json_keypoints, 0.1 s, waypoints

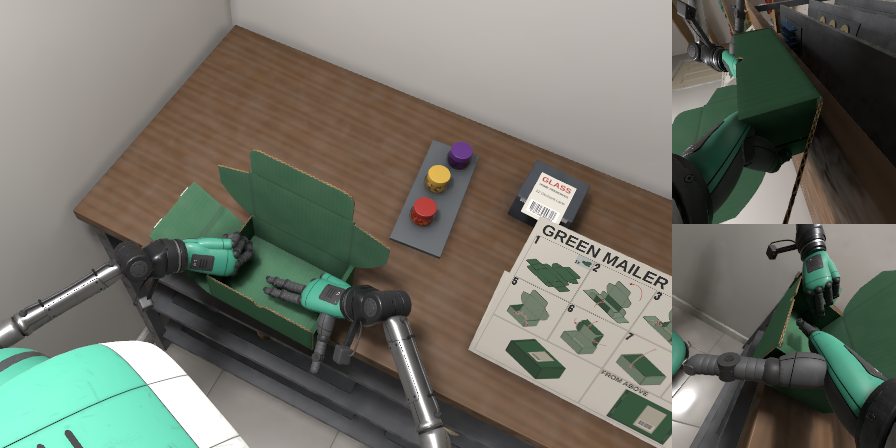R 464 18 5, 1 11 -99, 8 99 11, 96, tips 110 -8 69, 27 146 94, 4 156 99, -10 37 98, -19 36 93. L 521 210 43, 86 1 -50, -3 100 -2, 0, tips 12 -39 124, 25 -50 126, 7 -51 124, -10 -43 56, -22 -41 51. Base. Camera 39 -180 1124, 48 19 -85, 45 -89 5
{"right": {"points": [462.8, 5.1, 124.0, 460.1, -39.7, -1.5, 468.8, 75.3, 10.8], "thumb": [110.4, -8.3, 69.0], "index": [26.9, 146.2, 93.8], "middle": [3.9, 155.8, 99.5], "ring": [-9.7, 37.2, 98.3], "little": [-19.3, 36.1, 92.5]}, "left": {"points": [417.3, 208.6, 102.9, 520.8, 220.3, 42.4, 521.3, 200.4, 42.7], "thumb": [11.9, -38.7, 123.8], "index": [25.2, -49.7, 125.6], "middle": [7.1, -51.5, 124.1], "ring": [-10.5, -43.0, 56.2], "little": [-22.0, -41.5, 50.9]}, "base": [0.0, 0.0, 0.000]}

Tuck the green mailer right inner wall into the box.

{"right": {"points": [471.6, 1.3, 111.2, 462.8, -50.7, -11.2, 479.8, 63.9, -6.2], "thumb": [112.3, -5.1, 66.7], "index": [26.9, 146.4, 93.9], "middle": [4.0, 156.8, 98.0], "ring": [-7.4, 22.9, 83.8], "little": [-16.2, 30.2, 85.5]}, "left": {"points": [416.3, 209.5, 89.2, 521.6, 221.8, 32.2, 522.1, 201.8, 32.1], "thumb": [18.7, -67.4, 110.4], "index": [18.7, -33.8, 118.4], "middle": [5.2, -40.6, 118.0], "ring": [-10.7, -43.3, 56.1], "little": [-21.6, -41.5, 50.9]}, "base": [-0.2, -0.1, 0.000]}
